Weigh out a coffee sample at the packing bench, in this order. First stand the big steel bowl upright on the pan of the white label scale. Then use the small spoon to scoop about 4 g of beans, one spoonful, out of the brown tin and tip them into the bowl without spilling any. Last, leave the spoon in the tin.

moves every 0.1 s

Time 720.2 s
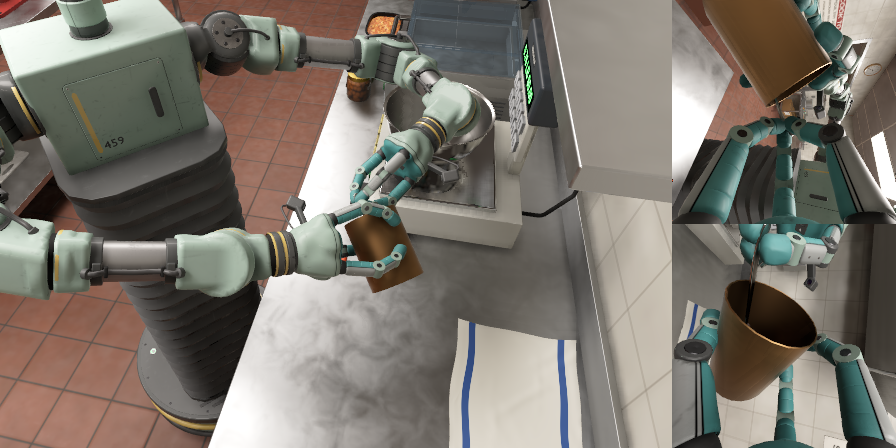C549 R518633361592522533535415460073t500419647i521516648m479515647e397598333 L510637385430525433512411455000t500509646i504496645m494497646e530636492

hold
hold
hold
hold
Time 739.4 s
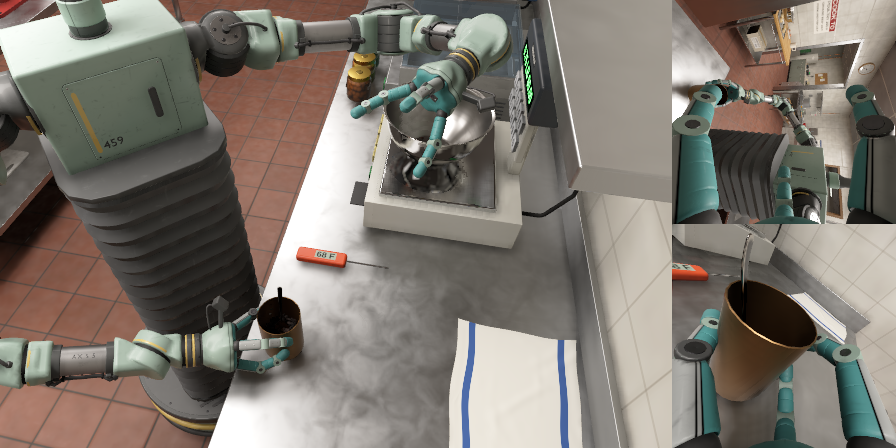C549 R473709360595521522523499403073t500419647i521516648m479515647e353668337 L523616403430525433512411455142t500582647i571459647m429459647e529624500

hold
Rt500492496i506504500m494503500
Rt500486493m495503500
Ri505502499m495502499
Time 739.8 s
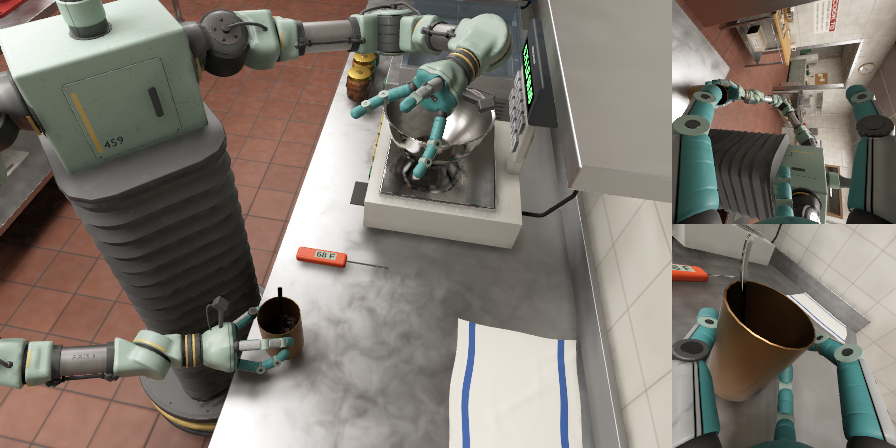C549 R473709360595521523523499403081t500413645i524517648m477516647e353668336 L523616403430525433512411455142t500582647i571459647m429459647e529624500

Rt500487492i506501499m494502499
Rt500487492i506501500m493502500
Rt500488491i507502500m492502500
Rt500488490i507502499m492503500
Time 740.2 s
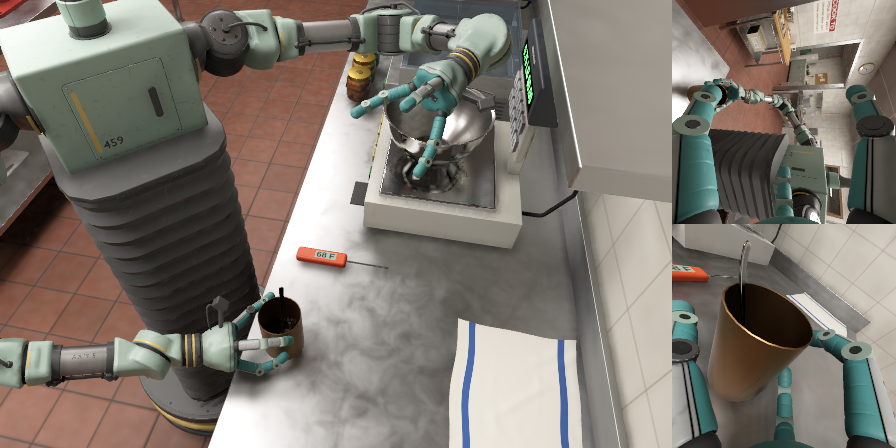C549 R473709360595521523523499403101t500396634i531519648m470519647e353668336 L523616403430525433512411455142t500582647i571459647m429459647e529624500

Rt500489489i506502499m493503500
Rt500494495i506503500m494503500
Ri504503500
Rt500499500i503502500
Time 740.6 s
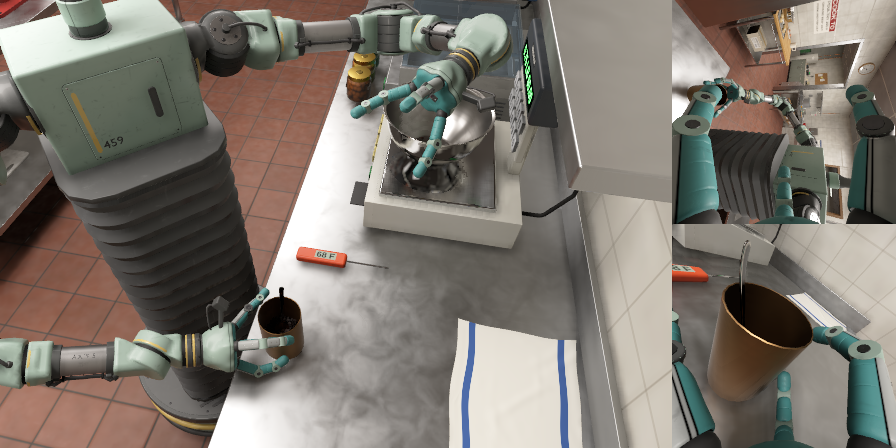C549 R473709360595521523523499403118t500386626i537522647m462522647e353668336 L523616403430525433512411455142t500582647i571459647m429459647e529624500

Rt500497497
Rt500498498
Rt500498498
hold
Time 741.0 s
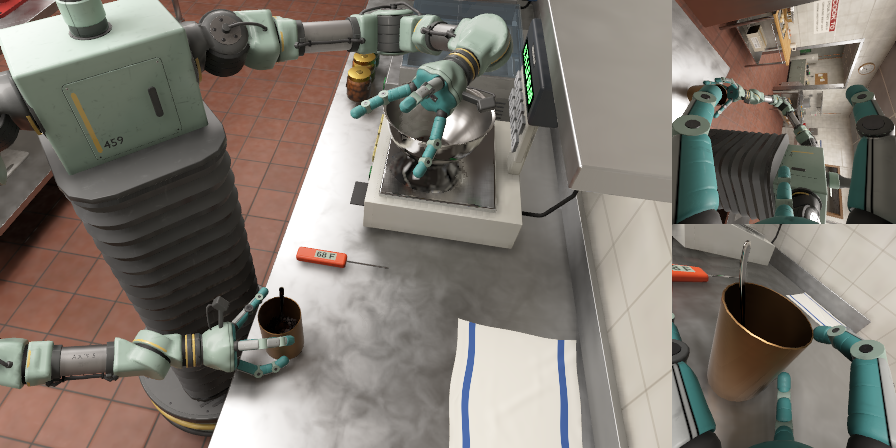C549 R473709360595521523523499403121t500384624i539523647m462522647e353668336 L523616403430525433512411455142t500582647i571459647m429459647e529624500

hold
R496498500
R492497499t500501501
R486496498
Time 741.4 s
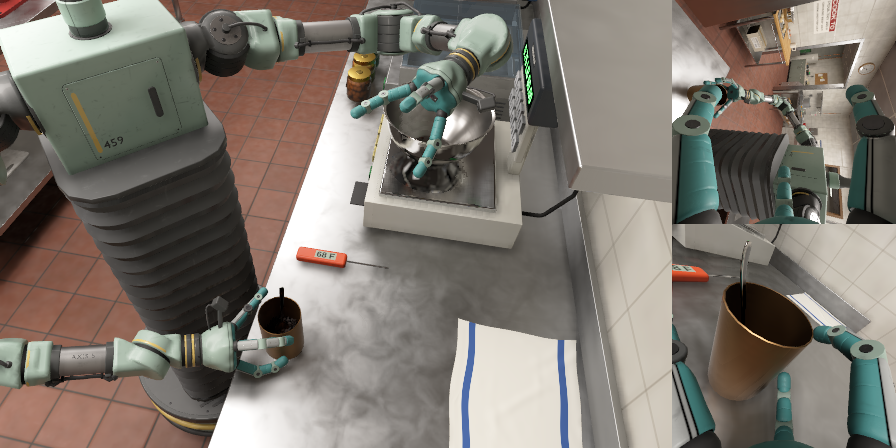C549 R472709360595521523523500403121t500384624i539523647m462522647e353668336 L523616403430525433512411455142t500582647i571459647m429459647e529624500

R479494496
R472491495
R466488493
R462481492
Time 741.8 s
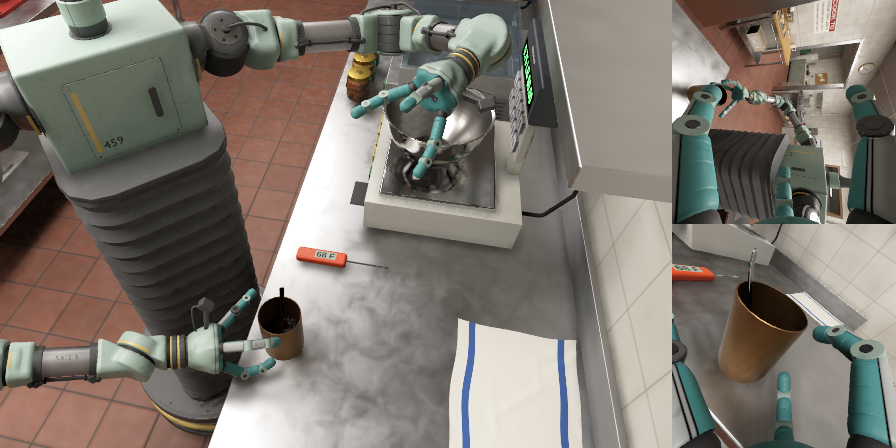C549 R465707358595521522523500403120t500385625i539523647m462522647e346665335 L523616403430525433512411455142t500582647i571459647m429459647e529624500

R460475492
R458465491
R458458492
R459455492
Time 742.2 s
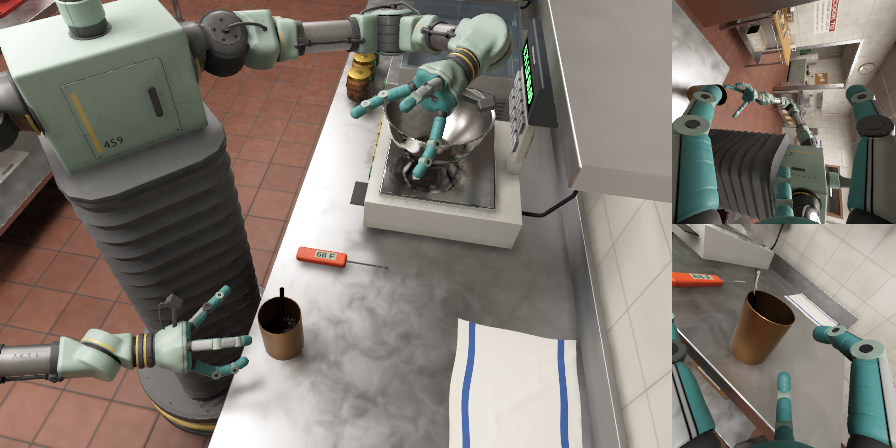C549 R453699355595521522523499403120t500385625i539523647m462522647e334657332 L523616403430525433512411455142t500582647i571459647m429459647e529624500

R463456493
R470463495
R478471497
R486481499
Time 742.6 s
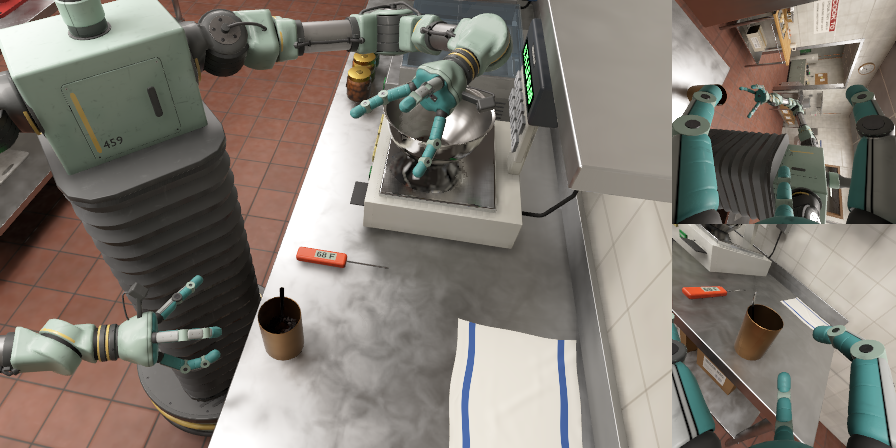C549 R443687353595521522523500403120t500385625i539523647m462522647e323647331 L522616403430525433512411455142t500582647i571459647m429459647e529624500

hold
hold
hold
hold
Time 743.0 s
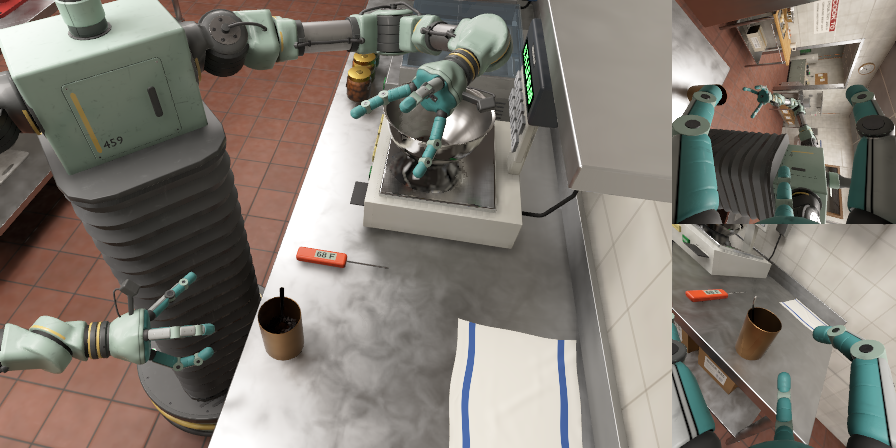C549 R442685353595521522523500403120t500385625i539523647m462522647e321645331 L523616403430525433512411455142t500582647i571459647m429459647e529624500

hold
hold
hold
hold
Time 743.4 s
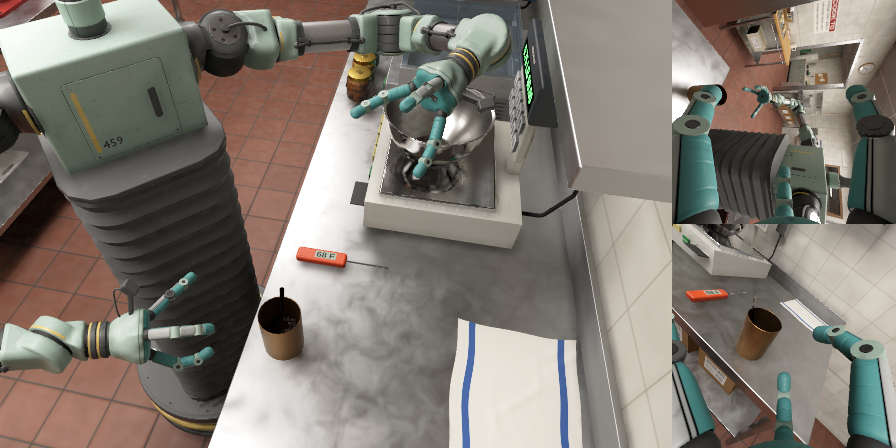C549 R442684353595521523523500403120t500385625i539523647m462522647e321645331 L523616403430525433512411455142t500582647i571459647m429459647e529624500

hold
hold
hold
hold
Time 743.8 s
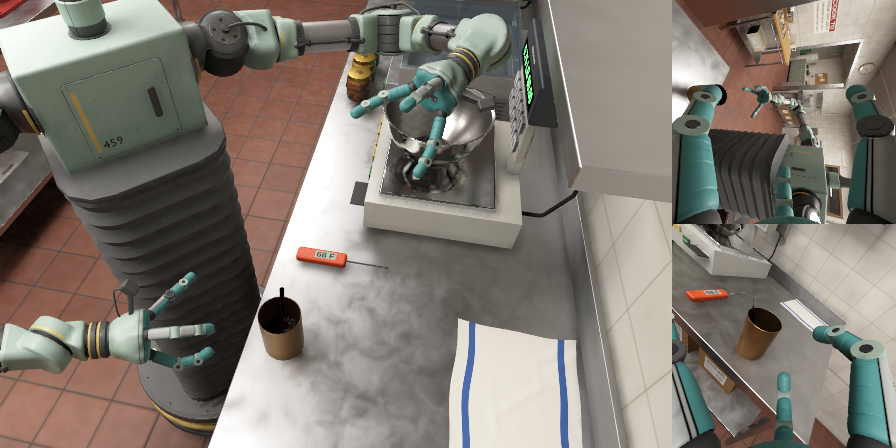C549 R442684353595521523523500403120t500385625i539523647m462522647e321645331 L523616403430525433512411455142t500582647i571459647m429459647e529624500

done
